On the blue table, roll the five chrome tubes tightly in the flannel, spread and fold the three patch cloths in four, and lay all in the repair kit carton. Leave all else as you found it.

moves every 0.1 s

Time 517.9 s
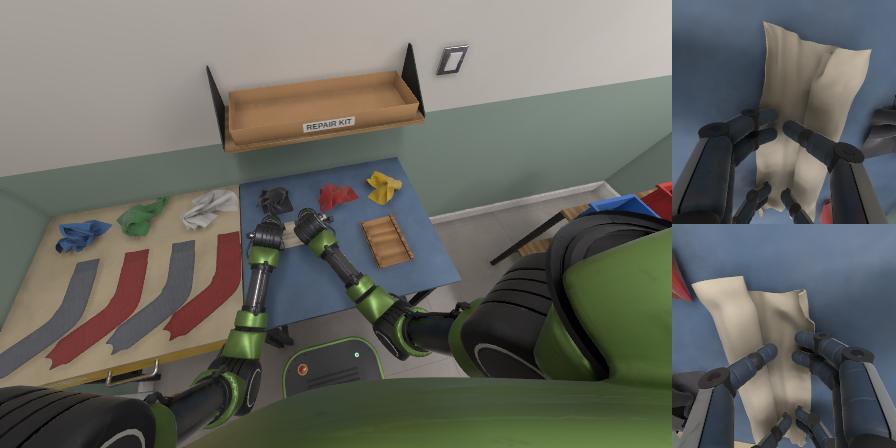C558 R478702363496599516523516404017t500484643i512520645m488516645e540655272 L448702356496599516477484596006t500509641i512485644m488485644e446656244

Rt500493502
Ri500502501m500503501 Lm500496501
Li500496501m500496501
Rm500502500 Lt500502501
Rt500496500i500504500m500504500 Lt500504501i500494501m500494501
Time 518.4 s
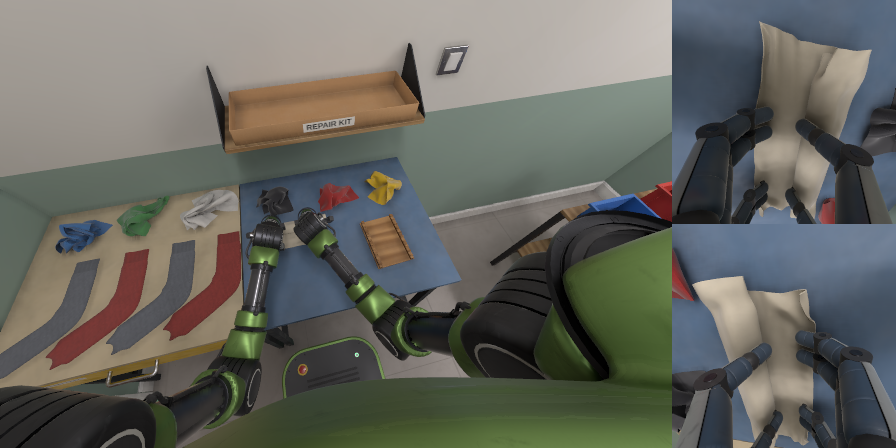C558 R477701363496599516523516404026t500478645i512521646m488521646e540655272 L448702356496599516477483596024t500522645i512480646m488480646e446656244

R501500498t500493500i500508500m500508500 L500501499499500500500t500506500i500493501m500493501
R501501497499500500500t500492501i500509501m500509501 Lt500506500i500492501m500492501
R501501497498500500500t500493501i500508501 L500501498499500499500t500505500i500492501m500492501
R501501497498500499500i500507501m500507501 L500501497499500499500
R501502498498500499500 Lt500504501i500493502
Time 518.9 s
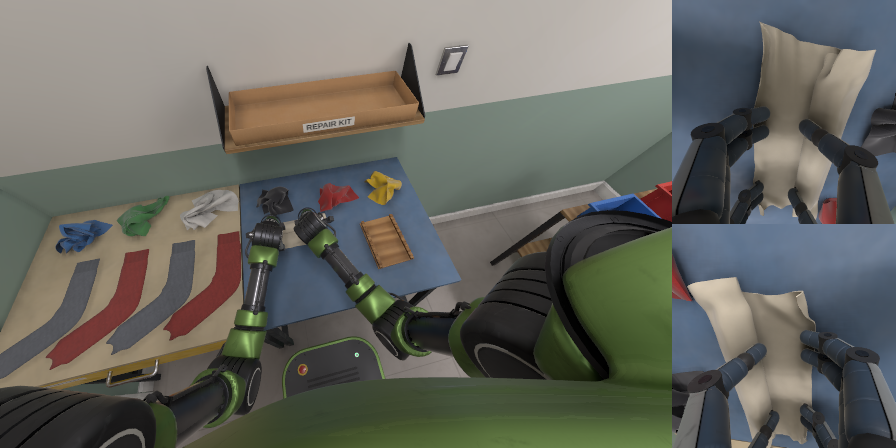C558 R478701363496599514523515404037t500472645i512526646m488526646e540655272 L448702356497599515477485596032t500525645i512476646m488476646e446656245

Ri500506501 Lm500494502
Lt500501500i500498501m500498501
Rt500501500i500501500m500501500 Lt500495499i500502500m500503500
Rt500505499i500497500m500497500 L500502499t500494498i500504499m500504499
Rt500507498i500495499m500495499 Lt500495499
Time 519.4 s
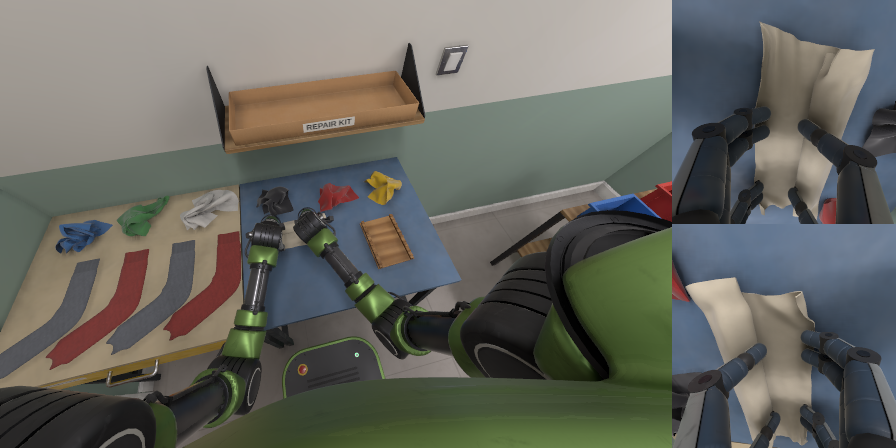C558 R478701363497599513523514404036t500473645i512526646m488526646e539655272 L448702356497599514477485596028t500523644i512478646m488478646e446656245

Lt500503501i500497501m500498501
R500501499t500497501i500502501m500502501 Lm500496502
Rm500505502 Li500494502m500495502
Ri500505502m500506502 Lm500495501
Ri500505501 Li500495501m500495501
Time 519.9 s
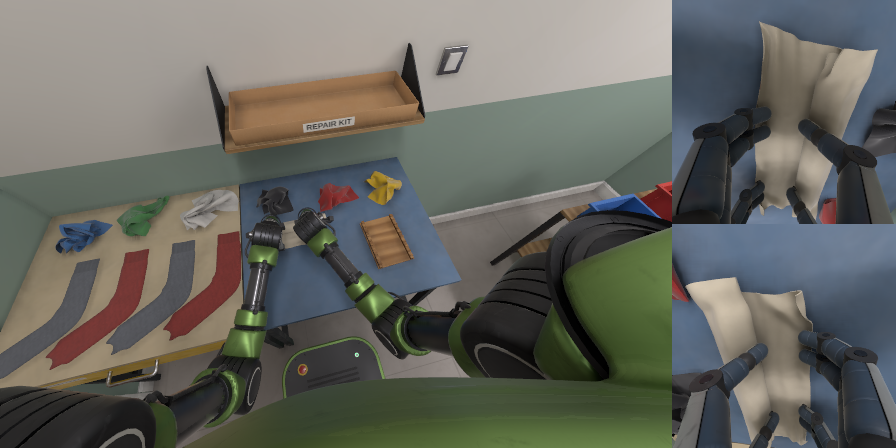C558 R478702362497599513523514404034t500473645i512524646m488524646e539655272 L448702356497599515477485596030t500525645i512478646m488478646e446656245

Ri500505501m500506501 Li500494501m500494501
Ri500505501
Rt500499500i500505501m500506501
Lt500502501i500494502
R501501498502500501500 L500501498501500501500m500495502
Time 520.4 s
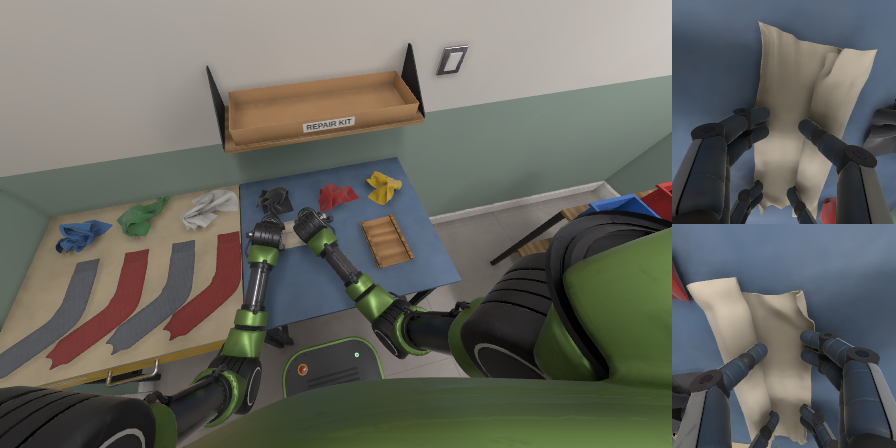C558 R478701363497599513523514404036t500473645i512526646m488526646e539655272 L448702356497599515477485596031t500525645i512477646m488476646e446656245

R501499498508500502500 L500500497507500502500
R501497497515500504500t500498500m500505501 L500499496514499504500
R501497496519500504500i500504501 L501498495518500505500t500502500
R501497495520500505500t500499500i500503501 L501498495518500505500m500496501
R501498495519500504500t500501500 L501499495518500504500t500500499
